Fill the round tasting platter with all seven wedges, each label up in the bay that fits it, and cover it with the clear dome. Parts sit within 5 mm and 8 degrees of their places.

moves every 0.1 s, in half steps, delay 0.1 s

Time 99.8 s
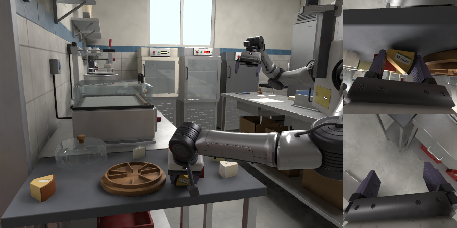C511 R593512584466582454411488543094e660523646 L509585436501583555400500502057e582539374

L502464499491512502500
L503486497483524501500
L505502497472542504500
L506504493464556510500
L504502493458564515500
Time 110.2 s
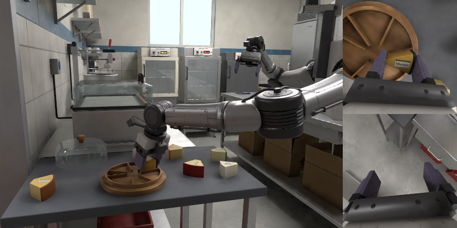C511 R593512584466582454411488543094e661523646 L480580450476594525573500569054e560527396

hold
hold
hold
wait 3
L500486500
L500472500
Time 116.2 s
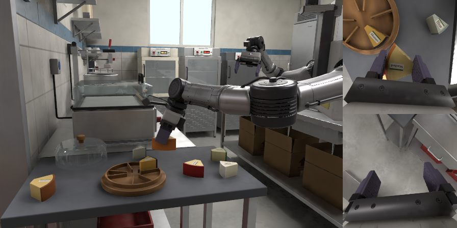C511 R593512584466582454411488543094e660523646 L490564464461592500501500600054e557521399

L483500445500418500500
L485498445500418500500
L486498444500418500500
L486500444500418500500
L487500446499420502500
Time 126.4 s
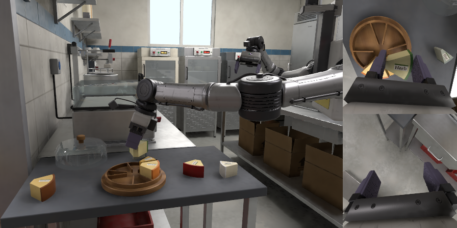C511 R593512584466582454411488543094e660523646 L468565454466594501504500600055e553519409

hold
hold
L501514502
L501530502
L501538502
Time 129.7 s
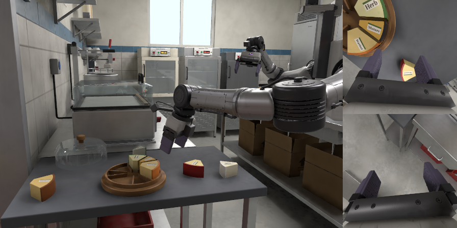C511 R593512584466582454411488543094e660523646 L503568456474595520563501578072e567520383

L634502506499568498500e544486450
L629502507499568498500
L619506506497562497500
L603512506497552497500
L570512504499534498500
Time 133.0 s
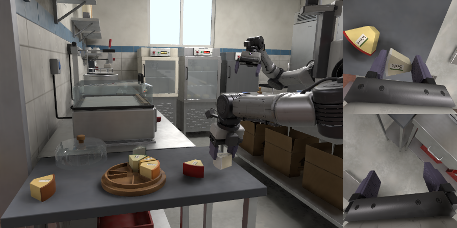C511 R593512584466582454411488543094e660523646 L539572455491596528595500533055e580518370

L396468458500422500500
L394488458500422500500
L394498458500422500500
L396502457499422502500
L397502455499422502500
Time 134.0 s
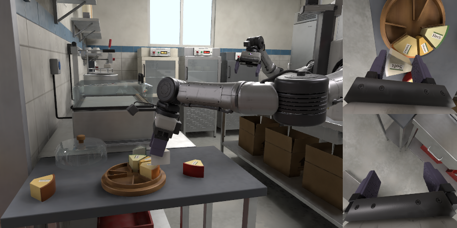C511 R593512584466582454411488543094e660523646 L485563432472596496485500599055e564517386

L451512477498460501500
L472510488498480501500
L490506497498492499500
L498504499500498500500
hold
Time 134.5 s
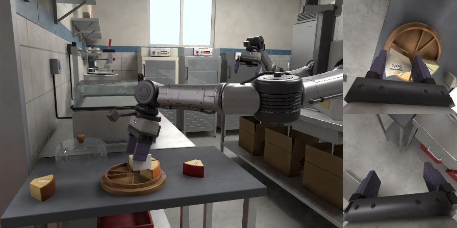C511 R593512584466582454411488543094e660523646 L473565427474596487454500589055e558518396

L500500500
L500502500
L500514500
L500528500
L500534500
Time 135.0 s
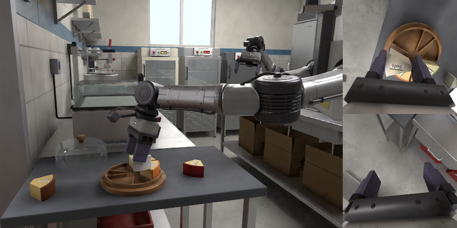C511 R593512584466582454411488543094e660523646 L473567427474596487455500589055e558519396

L500534500
L500532500
L500530500
L500524500
L500518500
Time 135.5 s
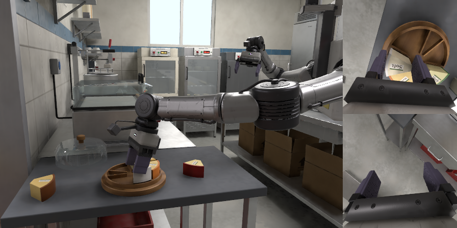C511 R593512584466582454411488543094e660523646 L473575427474596487455500589055e558522397

L500510500
hold
hold
L500500500500500500517
hold
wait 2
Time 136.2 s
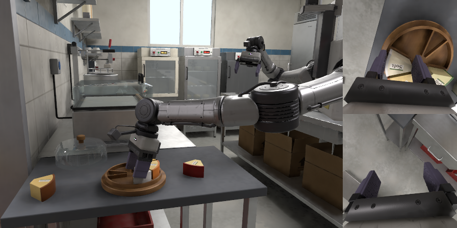C511 R593512584466582454411488543094e660523646 L473578427474596487455500589055e558524398

hold
hold
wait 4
L500488500
L500476500
L500466500
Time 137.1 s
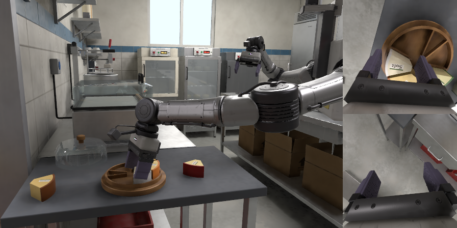C511 R593512584466582454411488543094e660523646 L473577427474596487455500589072e558523397

L504466501500502500500
L519476512500510500500
L539490524500520500500
L566500538499536502500
L587502551499548504500
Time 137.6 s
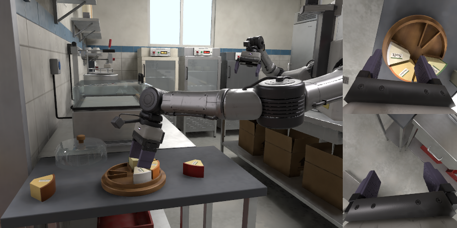C511 R593512584466582454411488543094e660523646 L477570430473596489461500592072e560521393

L601502559499554504500
L605502562499556502500e532490455
L606502565499556502500
L605502562501556502500
L597508558502552501500
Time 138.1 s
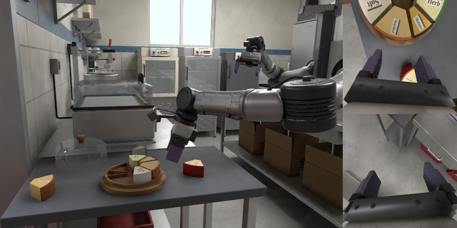C511 R593512584466582454411488543094e660523646 L502570445467594502507501600072e569519381

L583510550502544501500
L552510534502530501500
L528508517500516500500
L510504507
hold
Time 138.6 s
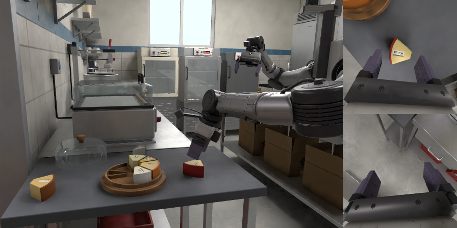C511 R593512584466582454411488543094e660523646 L520573455468594513539500592072e573521377

hold
hold
L500520500
L498540499500502500500
L500550500
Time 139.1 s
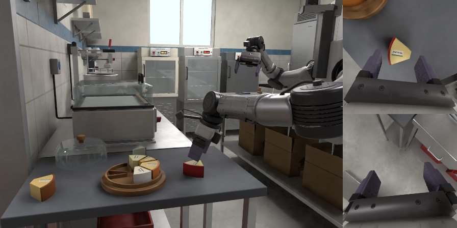C511 R593512584466582454411488543094e660523646 L521575455469594513540500592072e572521377

L500548500
L500536500
L501524498
L500510500
L500504500
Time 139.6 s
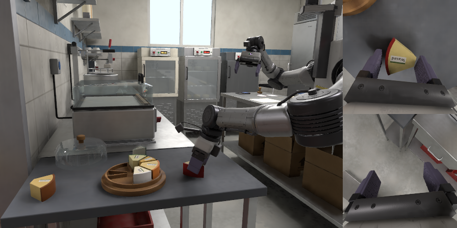C511 R593512584466582454411488543094e660523646 L521585455469594514540500592072e573525378

hold
L500500500500500500481
hold
hold
hold
hold
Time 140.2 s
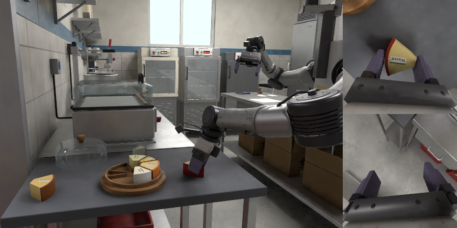C511 R593512584466582454411488543094e660523646 L521585455469594514540500592059e572526378

hold
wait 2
L500488500500504500500
L499470502500512500500
L500438506500528500500
L502414509500544500500e501458490
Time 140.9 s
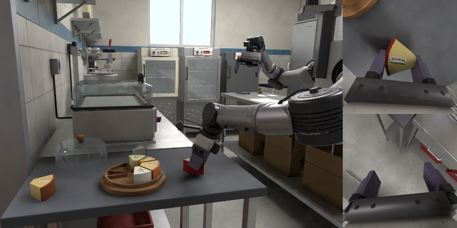C511 R593512584466582454411488543094e660523646 L521581456470594515546500589056e573525378

L501410511500560500500
L503424511500570500500
L504454514500574500500
L504482514500574500500
L504498514500576500500
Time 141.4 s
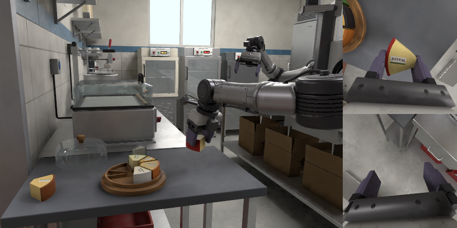C511 R593512584466582454411488543094e660523646 L522563459483594529587500549056e573516376

L505500512500576500500
L505500510500574500500
L505500510500574500500
L505500510500574500500e481498521
L505500510500574500500
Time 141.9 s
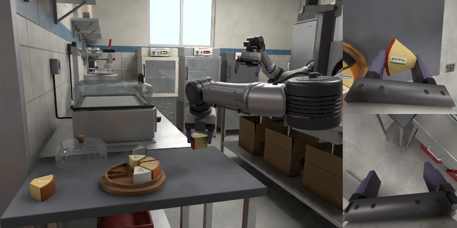C511 R593512584466582454411488543094e660523646 L523563462505594534599500484056e569518380

L504504507500566500500
L505510506500556500500
L503510503500538500500
L501506502500520500500
L500502500500508500500
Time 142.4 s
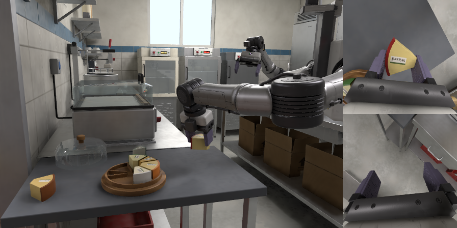C511 R593512584466582454411488543094e660523646 L524565463521594527580500440056e565519386

hold
L500500500
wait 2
B506503500
B516509500
B527516500
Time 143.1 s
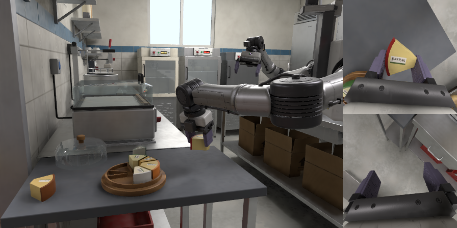C511 R593512584467582454411488543094e660523645 L524565463521594527579500438056e564519386

B537522501
B547526501
L496498499 B553529501
B556532501
B558534501
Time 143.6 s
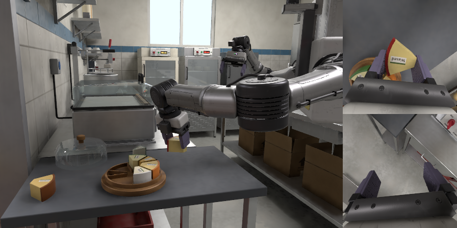C511 R570512579467582454411488543094e637523640 L501565458521594527579500438056e541519381

B557533501
B554530501
B548526501
B539522501
B529517500
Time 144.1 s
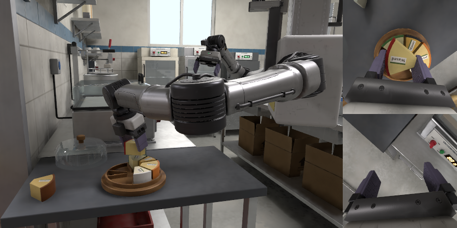C511 R537512570467582454410488543094e604523632 L468565449521594527579500439056e510519372

B519511500
hold
hold
hold
hold
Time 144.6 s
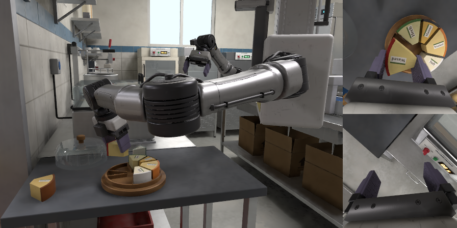C511 R527512568467582454410488543094e594523629 L459565446521594527579500439056e500519370

hold
hold
hold
hold
L501504504
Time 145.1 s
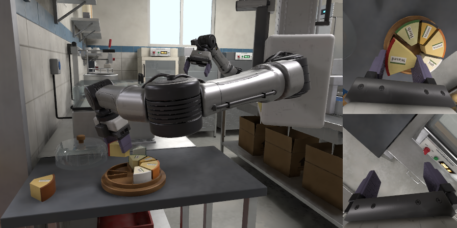C511 R528512568467582454410488543094e594523629 L459565446521594527579500439056e500519370

L502510507502502501500
L503518505
L501526502
L500534500
L500538500
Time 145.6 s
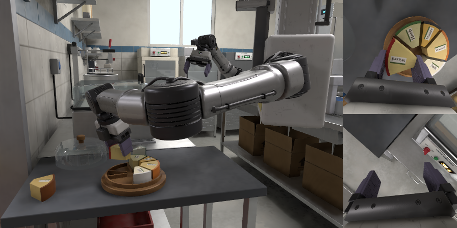C511 R527512568467582454410488543094e594523629 L460569447521594527579501438056e500520370

L500538500
L500534500
L500530500
L500522500
L500512500
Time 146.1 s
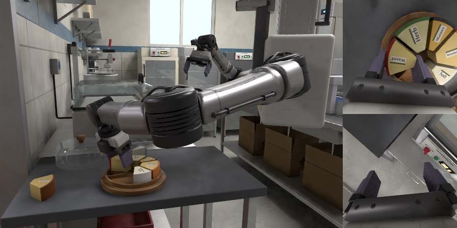C511 R527512568467582454410488543094e594523629 L460578447521594528579501438056e500524371

hold
hold
hold
L500498500500500500516
hold
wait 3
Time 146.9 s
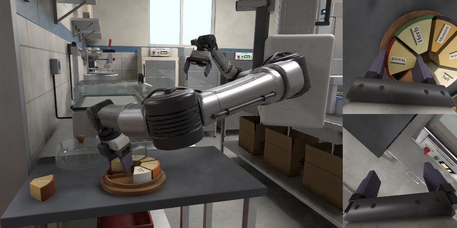C511 R527512568467582454410488543094e594523629 L460580447521594527579501438059e500525371

hold
hold
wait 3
L500488500
L500472500
L499452504500496500500
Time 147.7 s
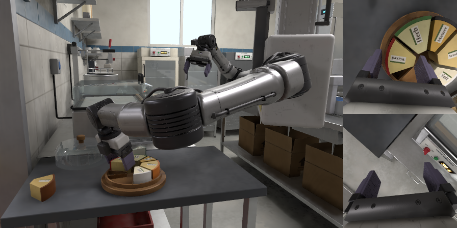C511 R527512568467582454410488543094e594523629 L460578447521594528579501438072e500525371

L500444513500488500500
L501458532498472501500
L505480552496456501500
L507496569495440503500
L508500578493430502500e478496533
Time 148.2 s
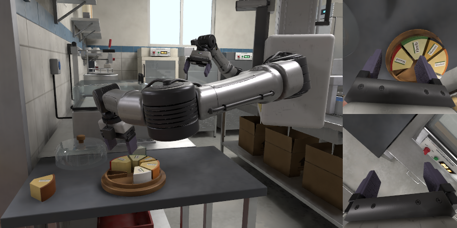C511 R527512568467582454410488543094e594523629 L460569455513595530591500459072e499521372

L508500578494426500500e472494544
L508500579494426500500
L508500578494426500500
L510500578494426498500
L510500578494426498500
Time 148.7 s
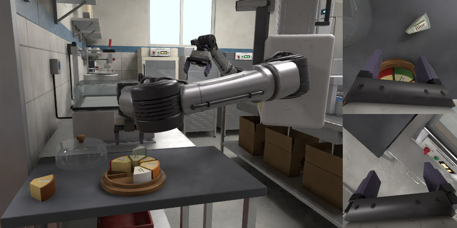C511 R527512568467582454410488543094e594523629 L462569476494596525597500523072e491521384

L509502576495428496500
L509506569495434496500
L508510557497442497500
L508510538499462498500
L505506518499480498500
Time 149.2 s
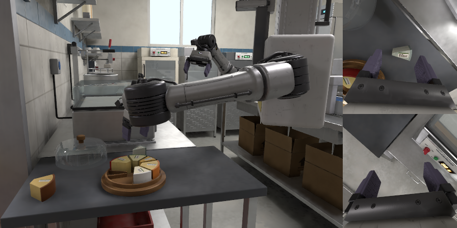C511 R527512568467582454410488543094e594523629 L465570493484598515568500573072e485523404

L500504506498492499500
hold
hold
hold
L499518498
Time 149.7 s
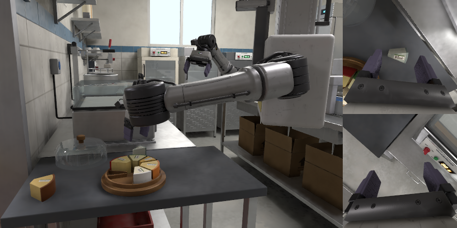C511 R527512568467582454410488543094e594523629 L465571495484598513564500577072e484524408

L499538498500502500500
L501550498e504520501
L502548501e504518501
L500536500e503516503
L500524500e502510499
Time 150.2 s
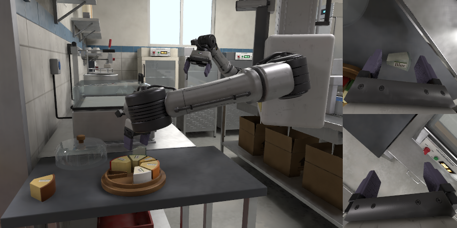C511 R527512568467582454410488543094e594523629 L465581495484598513565500576072e485527408

L500512500
hold
hold
L500500500500500500480
hold
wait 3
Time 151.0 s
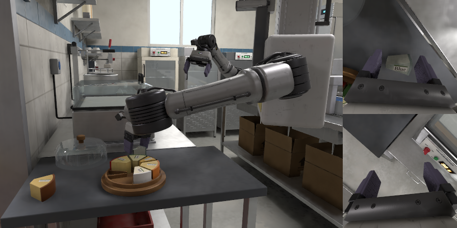C511 R527512568467582454410488543094e594523629 L465583495484598513565500576070e485529408

hold
hold
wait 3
L499488496500496500497
L498470487500486500500
L494438471500468500500
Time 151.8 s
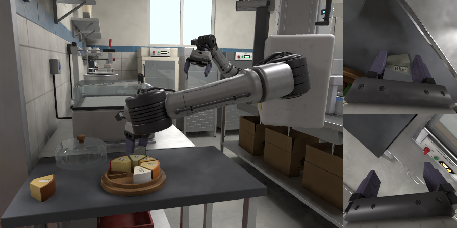C511 R527512568467582454410488543094e594523629 L465582494484598513564500577054e485529408

L493418454500448500500
L490420441500432500500
L490442430500420500500
L489468426500416500500
L489488426500416500500
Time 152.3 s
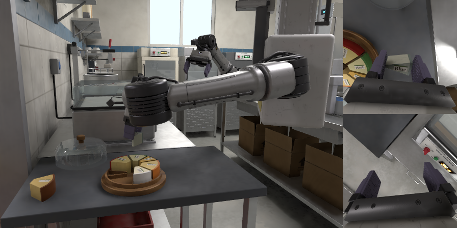C511 R527512568467582453410488543094e594523629 L463565482480598504520500598054e486521399

L491500426500416500500
L491502426500414500500e513496462
L491500426499414498500
L491498426501416498500
L493500427500416500500
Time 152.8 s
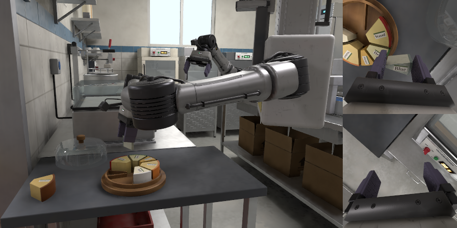C511 R527512568467582453410488543094e594523629 L460564462483598489446500584054e490521388

L494502427500416500500
L494500429498416499500
L492502429498416499500
L494504438500424500500
L495510446500438500500
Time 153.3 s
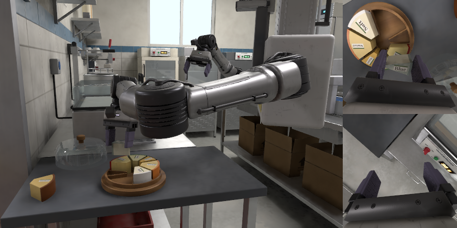C511 R527512568467582453410488543094e594523629 L458564443495598480403500524054e495522378

L498510466500458500500
L497506482500478500500
L498502493500492500500
hold
hold
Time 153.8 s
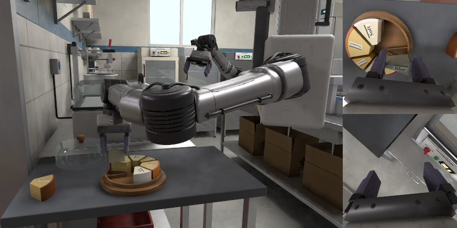C511 R527512568467582454410488543094e594523629 L458566435502598480401500490054e498523374

hold
hold
hold
L499514502
L499530502
L499538502
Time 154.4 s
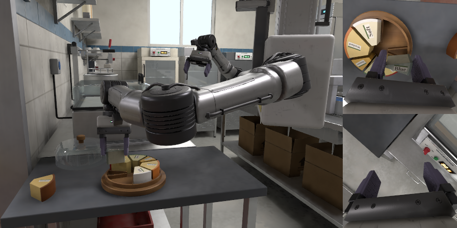C511 R527512568467582453410488543094e594523629 L457568435502598480400500490054e498523374

L500534500e502506499
L500532500
L499528498
L500526500
L500518500
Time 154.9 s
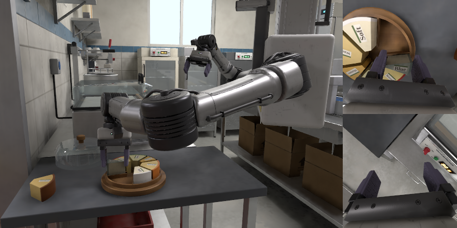C511 R527512568467582454410488543094e594523629 L457576435502598480400500490054e498526374

L500510500
hold
hold
L500502500500498500518
hold
hold
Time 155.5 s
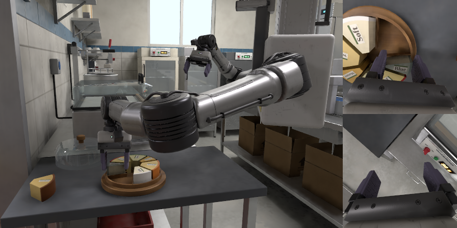C511 R527512568467582454410488543094e594523629 L457578435502598480401500489054e498527375

hold
hold
hold
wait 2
L500486500
L498470499
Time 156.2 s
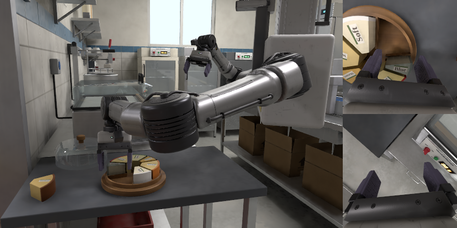C511 R527512568467582454410488543094e594523629 L457578435503598480401500489072e498527375

L492454498498502501500
L481448492496502501500
L453462482488500498500
L425482471482500497500
L400496464476502497500
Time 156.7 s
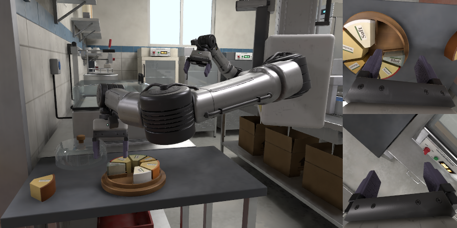C511 R527512568467582453410488543094e594523629 L453568433502597476400500490072e496523376

L385498459471502498500
L378498455469502499500
L380498456471504500500
L393502460473504500500
L410508467477502499500
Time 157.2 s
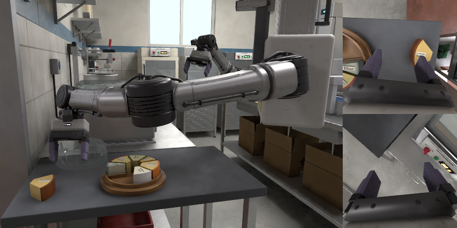C511 R527512568467582454410488543094e594523629 L424568423504589454400501492072e487520395

L438508477483502501500
L464506487489502501500
L485504494
hold
hold
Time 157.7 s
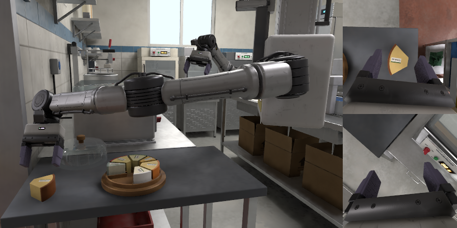C511 R527512568467582454410488543094e594523629 L410569418505582443400500492072e483520414

L499522498
L499542498
L501552498
L500546500
L498536499
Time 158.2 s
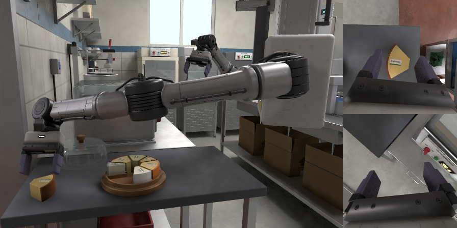C511 R527512568467582454410488543094e594523629 L410576417504582443400500493072e483523416

L499524502
L500512500
hold
hold
L500500500500500500483
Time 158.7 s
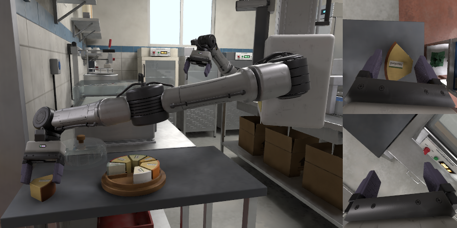C511 R527512568467582454410488543094e594523629 L410581417504582443400500493072e483526418

hold
hold
hold
hold
hold
